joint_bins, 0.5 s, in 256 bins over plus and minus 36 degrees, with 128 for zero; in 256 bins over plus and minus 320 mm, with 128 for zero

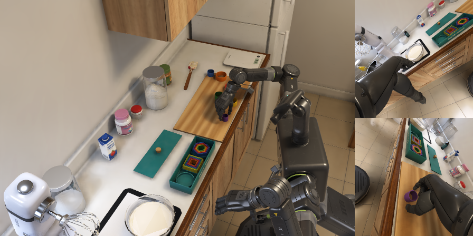R joints 103 101 -79 126 113 -70 -24, 335 -352 39, 0 0 -100, 67 75 0, 31, tips 15 15 125, 15 79 126, 6 44 75, -10 40 66, -22 39 60. L joints 141 79 -67 107 112 -112 20, 301 373 284, 0 0 -100, -94 34 0, 96, tips 15 12 123, 21 -106 124, 4 -106 125, -13 -107 122, -28 -104 102. Torso joints 202. Base. Camera 372 1023 1331, 11 -72 -69, -99 -10 -6

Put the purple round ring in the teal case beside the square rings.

128 128 128 128 128 128 128 9 128 134 128 128 121 128 128 128 127 128 128 128 128 128 127 128 128 128 128 128 128 128 255 128 128 128 128 128 128 128 128 128 128 128 128 128 128 128 128 128 128 128
